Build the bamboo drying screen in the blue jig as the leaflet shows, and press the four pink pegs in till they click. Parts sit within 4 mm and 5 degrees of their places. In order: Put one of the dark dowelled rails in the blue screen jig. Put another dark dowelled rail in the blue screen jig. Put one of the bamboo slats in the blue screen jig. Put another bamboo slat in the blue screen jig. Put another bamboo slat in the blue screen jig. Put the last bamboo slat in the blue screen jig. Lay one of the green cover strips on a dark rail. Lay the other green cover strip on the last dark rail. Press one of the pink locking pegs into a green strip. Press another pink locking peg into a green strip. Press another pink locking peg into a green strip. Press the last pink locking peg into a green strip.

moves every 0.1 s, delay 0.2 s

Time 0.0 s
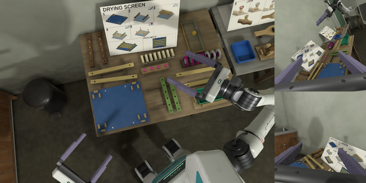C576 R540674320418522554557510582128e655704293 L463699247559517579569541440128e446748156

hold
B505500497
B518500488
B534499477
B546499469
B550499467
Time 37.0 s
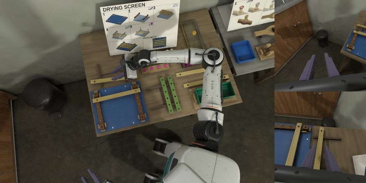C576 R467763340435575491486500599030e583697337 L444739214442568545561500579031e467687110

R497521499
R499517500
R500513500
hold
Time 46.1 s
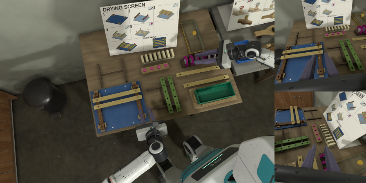C576 R579739356428568515521500598030e689692303 L510739290483569571597500523031e464686193

L500499498
hold
hold
hold
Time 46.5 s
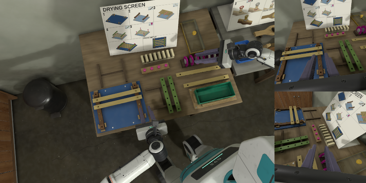C576 R579739356428568515521500598030e689692303 L511739289483568571597500523031e463686195

hold
R505504499500496499500 L490495498500501500500
R510508498500492498500 L478489496499501500500
R515511497499488497500 L466483492499501500500
R519515496499485496500 L459479487499501500500
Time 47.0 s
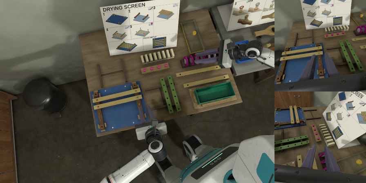C576 R580739356428568514519500598030e689692303 L509738289484568571598500522031e462686193

R520518496500483496500 L457477481499500499500
R520520496500483496500 L458477476499499499500
R518525496500485496500 L460479472500498500500
R514528497501489497500 L463482468
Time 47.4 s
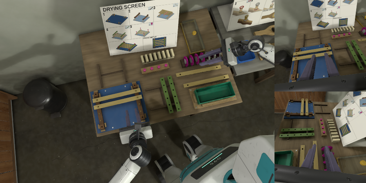C576 R587745355431572498498500600030e688694304 L492730284485569570598500521031e461686174

R508526498501494498500 L467485468501499501500
R503521499 L471488471
R501512500 L477492477
R500504501 L484494483500501500500
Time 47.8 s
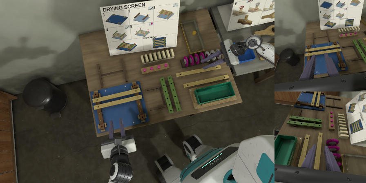C576 R593756353435575487481500598030e686696306 L476721270484569571597500523031e465691153

L491497491
hold
hold
hold
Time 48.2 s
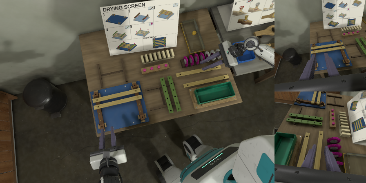C576 R593759354435575487480500598030e686697306 L469718263484568571598500522031e469694143

hold
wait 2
L501500499
hold
hold
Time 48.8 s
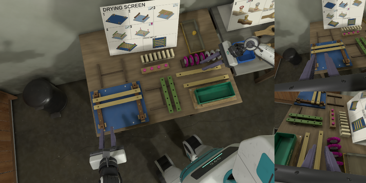C576 R593760354435575487481500598030e686697306 L469718263484569571598500522031e469694144

hold
R499510499
R497520499
R497527500
R499529500
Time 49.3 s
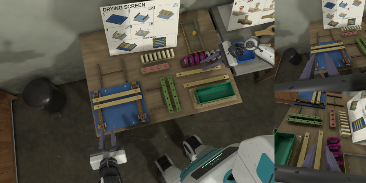C576 R593761353435575487481500598030e686697306 L469718262484568571598500522031e469694143

R500526500e494503505
R500521500500500499500e494502504
R500515500
R500512500500500500500
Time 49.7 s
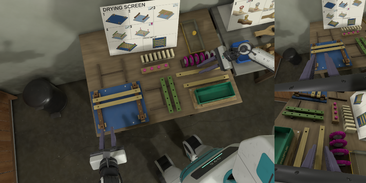C576 R593773353435575487480500598030e683700308 L469718262484569571598500522031e469694143

R500506500
hold
hold
hold
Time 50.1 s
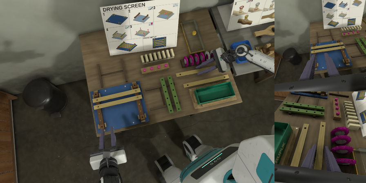C576 R593778353436575487480500598030e682701309 L469718262484569571598500522031e469694143

hold
R500500500500500500470
hold
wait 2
R500499500
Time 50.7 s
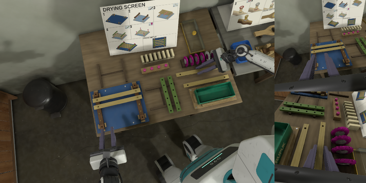C576 R592778353436575487480500598022e682701309 L469718262484569571598500522031e469694143

R500490500
R499478500
R499464500
R496454498
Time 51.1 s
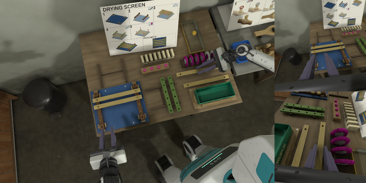C576 R592775353436575487481500598022e682701308 L469718263484569571598500522031e469694143

R488453494
R477457488
R465470482
R456483478e484490510
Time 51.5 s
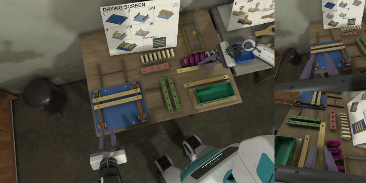C576 R589756351436575487481500598022e685696307 L469718262484568571598500522031e469694143

R453493477500499501500e480491512
R452498476e475494514
R452500476e472494514
R452500476
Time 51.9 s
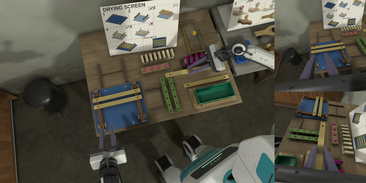C576 R570750342436576487480500598022e678692311 L469718262484569571598500522031e469694143

R452500476500499500500
R452500475
R452499475
R452499475
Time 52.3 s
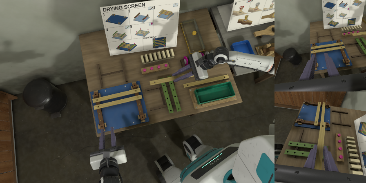C576 R548750331436576486478500598022e664690317 L469718262484569571598500522031e469694143

R452499476e458490505
R452500476500500501500e455492503
R452500476e454493500
R452500476e453495497
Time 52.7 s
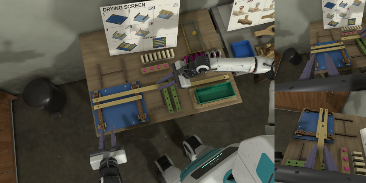C576 R527749320436576486478500598022e646686321 L469718262484569571598500522031e469694143

R452499477e454497494
R452499477500499501500e452497490
R452500476e453499487
R452500476e453502484
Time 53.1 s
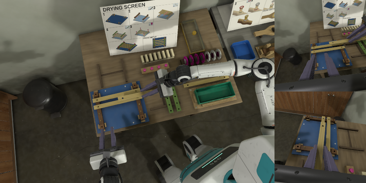C576 R506749310436576485478501598022e625684319 L469718262484569571598500522031e469693143

R453502476e454504481
R455507477e456510479
R462516481
R472524487
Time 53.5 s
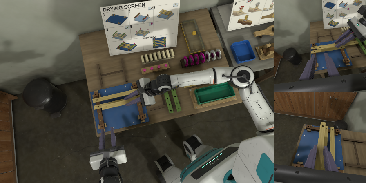C576 R485750299436575484477501597022e604685312 L469718262484569571598500522031e469694143

R484527494501500501500
R494527499
R499521501
R501514500
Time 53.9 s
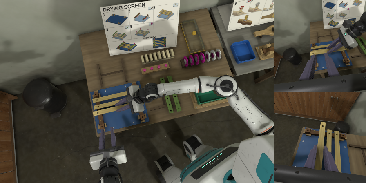C576 R474761294436575485477500597022e591693305 L469718262484569571598500522031e469694143

R501507501
hold
hold
R500500500
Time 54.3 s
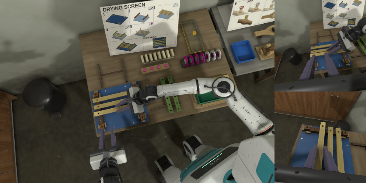C576 R474766294436575485477500597022e590697305 L469718262484569571598500522031e469694143

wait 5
R501503500
R501507500
R500509500
R500509500
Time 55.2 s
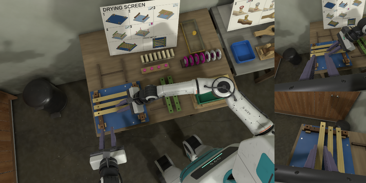C576 R475767294436575485477500597022e590697304 L469718262484569571598500522031e469694143

R500509500
R500508500
R500505500
hold
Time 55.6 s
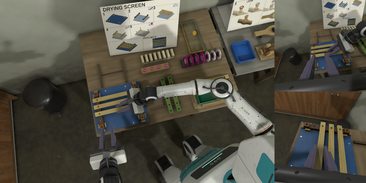C576 R475771294436575485477500597022e590699304 L469718262484569571598500522031e469694143

R500500500
hold
R500500500500500500510
R500500500500500500508
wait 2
R500498500
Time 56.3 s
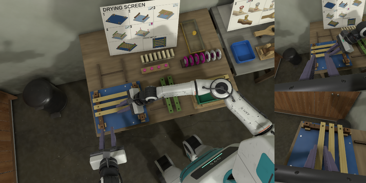C576 R475772294436575485477500597023e590700304 L469718262484569571598500522031e469694143

R500488500
R501476500
R505464501 L500500500
R512458503
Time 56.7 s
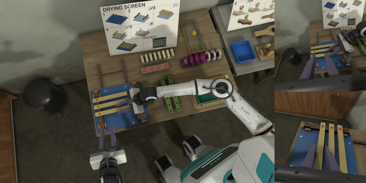C576 R475770294436575485477500597030e590699304 L469718262484569571598500522031e469694143

R525463509
R537473513
R545486516
R548495517e547489519
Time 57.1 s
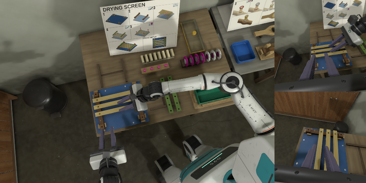C576 R480753295436575485477499597030e597688309 L469719262484568571598500522031e469694143

R550500517e547492516
R550501517
R550501517
R550502517
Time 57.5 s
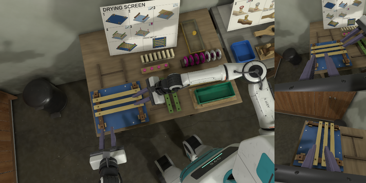C576 R501749303435575485477499597030e617681317 L469718263484568571598500522031e469694143

R550502518
R550502518
R551502517
R550501517499500499500e548505493
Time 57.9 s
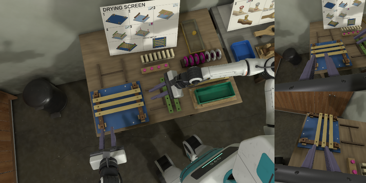C576 R523749310435575485477499597030e640683320 L469719262484568571598500522031e469694143

R550501517
R550501518500500499500
R550502518
R550502517
